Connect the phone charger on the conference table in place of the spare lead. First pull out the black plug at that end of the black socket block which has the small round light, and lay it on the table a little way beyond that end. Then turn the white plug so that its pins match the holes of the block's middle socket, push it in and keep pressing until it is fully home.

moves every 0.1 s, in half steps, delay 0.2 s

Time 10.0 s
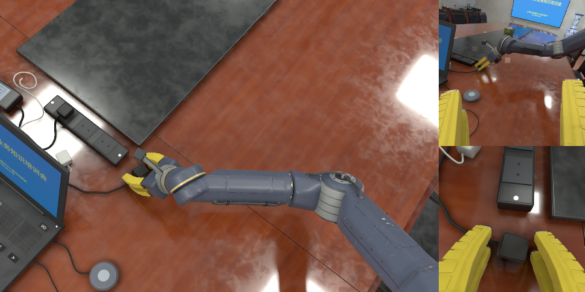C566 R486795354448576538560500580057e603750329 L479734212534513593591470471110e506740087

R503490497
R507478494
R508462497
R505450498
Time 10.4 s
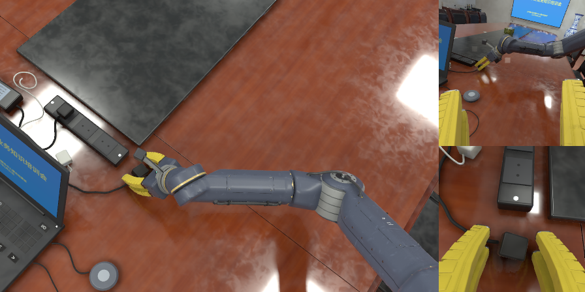C566 R487794354448576538560500580057e604750329 L479734212534513593591470471110e506740087

R501454498
R498470499
R499486502
Re497504497
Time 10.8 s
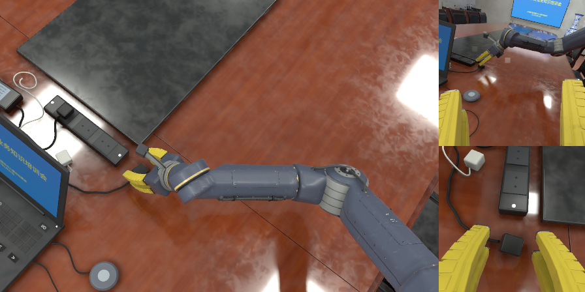C566 R488785353448576539560500580057e605747332 L479734212534513593591470471110e506740087

hold
R498500499
hold
hold
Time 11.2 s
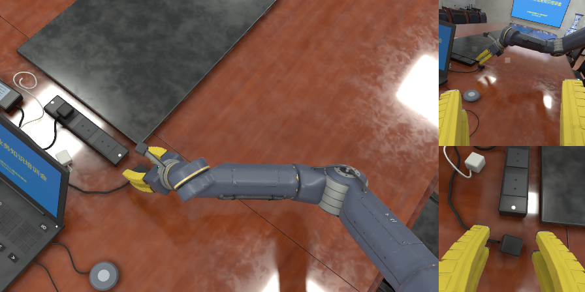C566 R488784353448576538560500580057e604747332 L479734212534513593591470471110e506740087

R488502501502502501500
R474504504503502503500
R450506504504500506500
R429508507507500510500
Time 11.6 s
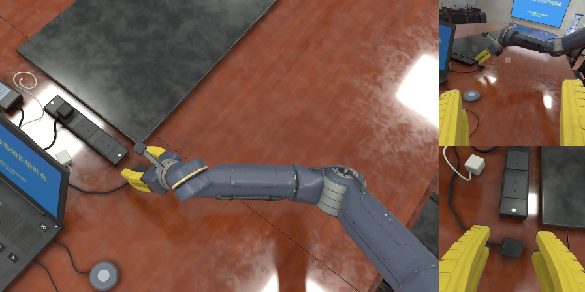C566 R486784354448576539560500580057e603747331 L479734212534513593591470471110e506740087

R410508510508502510500
R399508510509502513500
R393510509511502514500
R395510510511502514500
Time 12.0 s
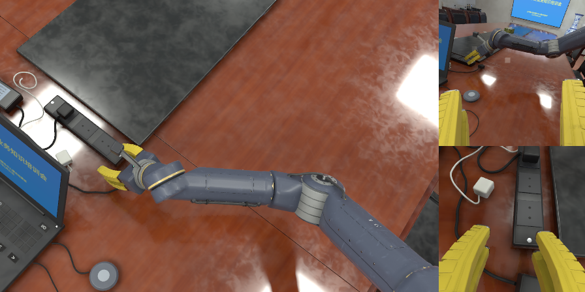C566 R469785356443570543561500579057e591748326 L479734212534513593591470471110e506740087

R405508508511502514500e414494453
R420506508510502511500
R443504505507502508500
R466502502504500506500
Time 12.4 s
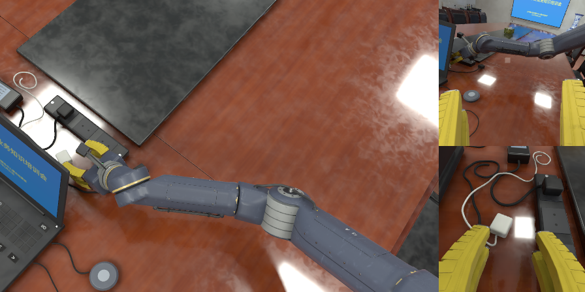C566 R447788358438561549562500578057e571747317 L479734212534513593591470471110e506740087

R485502500
hold
hold
hold
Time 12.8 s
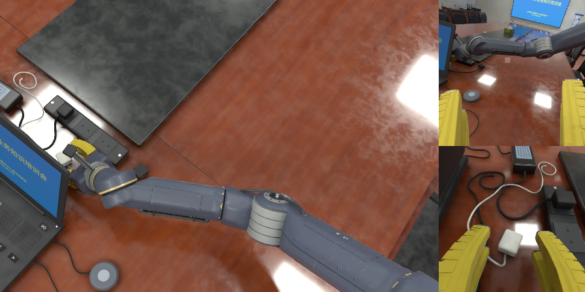C566 R440788358436558551562500578057e563745313 L479734212534513593591470471110e506740087

R496506505503502503500
R489512510506504507500
R483518514508506510500
R479524517510508511500
R484526512507506508500
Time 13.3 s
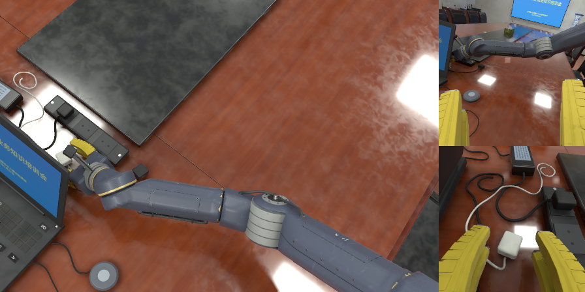C566 R439789359435555553563500577057e561745311 L479734212534513593591470471110e506740087

R491520505
R499510502
hold
hold
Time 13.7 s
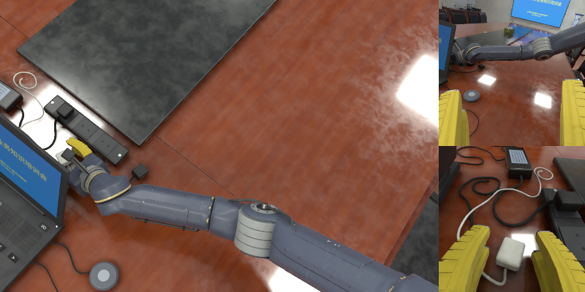C566 R436794362435549558566500575057e555744306 L479734212534513593591470471110e506740087

R499502502500500500460
R499502502500500500460
R500502500501500498460
hold
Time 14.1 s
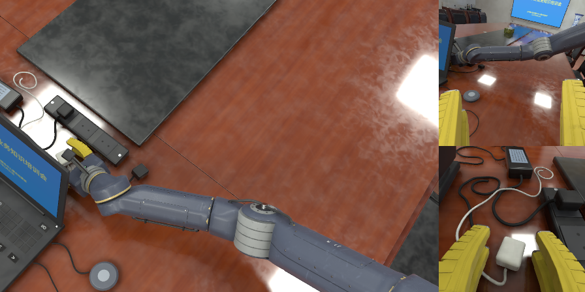C566 R436795362434549558566500575057e555744306 L479734212534513593591470471110e506740087

R502502501500500500461
hold
R501502503
hold
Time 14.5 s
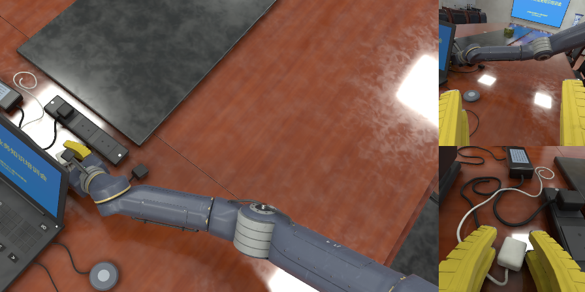C566 R436795362434549557566501575033e555744306 L479734212534513593591470471110e506740087

R503500499
R506494496
R510484492
R512472488
